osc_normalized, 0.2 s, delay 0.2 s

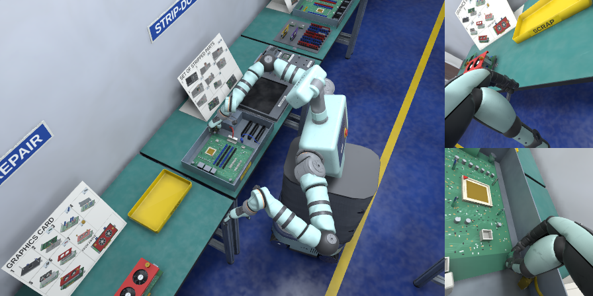R 603 9 28, 0 -2 -100, 84 55 -1, 1, tips 12 30 104, 13 51 105, 6 37 54. L 319 489 113, 0 0 -100, -87 -50 0, 81, tips 13 10 103, 18 -89 104, 3 -90 105. Base. Camera 81 1096 1511, 24 -54 -80, -94 -33 -6

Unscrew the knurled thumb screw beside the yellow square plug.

[0.004, 0.001, -0.002, -0.006, 0.005, 0.589, 1.00, 0.000, 0.000, 0.000, 0.000, 0.000, 0.000, 0.000, 0.000, 0.000, 0.000, 0.000, 0.000, 0.000, 0.000, 0.000, -1.00, 0.000, 0.000, 0.000, 0.000, 0.000, 0.000, 0.000, 0.000, 0.000, 0.000, 0.000, 0.000]
